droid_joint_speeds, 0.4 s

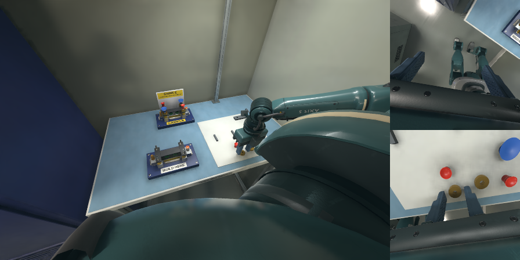R joints 57 103 -83 134 -103 68 -131, 249 -398 27, 0 0 -100, -26 -97 0, 35. L joints 148 56 -109 121 -48 99 -116, 300 217 336, 0 0 -100, 0 -100 0, 110. Torso joints 453. Base. Head -34 46. Camera 96 -46 479, 58 -40 -71, -57 -82 0

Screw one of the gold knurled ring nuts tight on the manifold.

[-0.05, -0.04, -0.05, -0.03, -0.08, -0.07, 0.03, 0.68, 0.00, 0.00, 0.00, 0.00, 0.00, 0.00, 0.00, 0.00, 0.000, 0.000, 0.000, 0.000, 0.00, 0.00]
